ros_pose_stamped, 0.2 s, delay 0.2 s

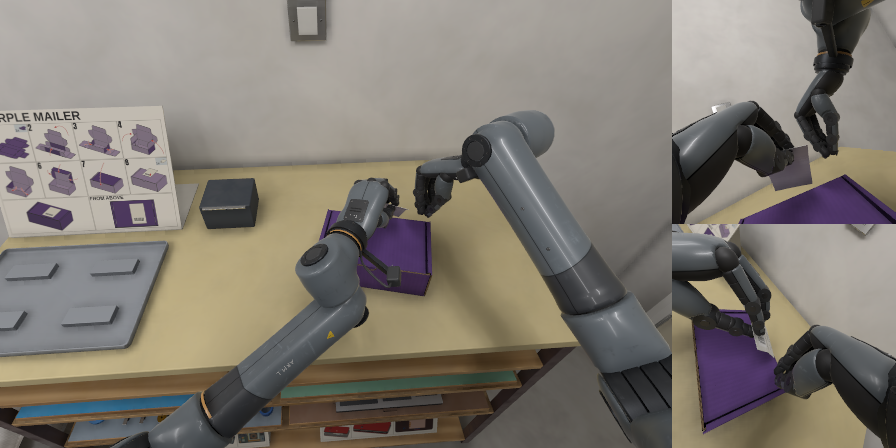R 645 -89 1001, -10 6 -99, 75 66 -3, 0, tips 17 40 123, 24 52 124, 6 51 124, -13 52 121. L 614 -16 1031, 71 -37 -59, -64 -1 -77, 0, tips 17 -38 123, 24 -50 124, 6 -53 124, -13 -54 121. Base. Camera 131 12 1444, 70 11 -70, 15 -99 0
right_pose: {position: {x: 0.6452, y: -0.0894, z: 1.0010}, orientation: {x: -0.414, y: -0.908, z: -0.008, w: 0.060}}
right_gripper: {position: 0.0000}
right_thumb: {thumb_x: 0.0166, thumb_y: 0.0403, thumb_z: 0.1226}
right_index: {index_x: 0.0239, index_y: 0.0516, index_z: 0.1244}
right_middle: {middle_x: 0.0056, middle_y: 0.0506, middle_z: 0.1239}
right_ring: {ring_x: -0.0130, ring_y: 0.0521, ring_z: 0.1213}
left_pose: {position: {x: 0.6144, y: -0.0163, z: 1.0305}, orientation: {x: -0.574, y: 0.684, z: -0.416, w: 0.171}}
left_gripper: {position: 0.0000}
left_thumb: {thumb_x: 0.0170, thumb_y: -0.0381, thumb_z: 0.1226}
left_index: {index_x: 0.0238, index_y: -0.0501, index_z: 0.1239}
left_middle: {middle_x: 0.0056, middle_y: -0.0535, middle_z: 0.1239}
left_ring: {ring_x: -0.0132, ring_y: -0.0545, ring_z: 0.1208}
base: {forward: 0.0000, left: 0.0000, turn_left: 0.000}

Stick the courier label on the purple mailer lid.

right_pose: {position: {x: 0.6488, y: -0.0615, z: 0.9876}, orientation: {x: -0.414, y: -0.908, z: -0.008, w: 0.059}}
right_thumb: {thumb_x: 0.0166, thumb_y: 0.0419, thumb_z: 0.1222}
right_index: {index_x: 0.0239, index_y: 0.0487, index_z: 0.1234}
right_middle: {middle_x: 0.0056, middle_y: 0.0503, middle_z: 0.1238}
right_ring: {ring_x: -0.0126, ring_y: 0.0520, ring_z: 0.1213}
left_pose: {position: {x: 0.6133, y: -0.0139, z: 1.0214}, orientation: {x: -0.594, y: 0.644, z: -0.464, w: 0.132}}
left_thumb: {thumb_x: 0.0179, thumb_y: -0.0434, thumb_z: 0.1206}
left_index: {index_x: 0.0237, index_y: -0.0460, index_z: 0.1222}
left_middle: {middle_x: 0.0056, middle_y: -0.0516, middle_z: 0.1229}
left_ring: {ring_x: -0.0133, ring_y: -0.0542, ring_z: 0.1208}
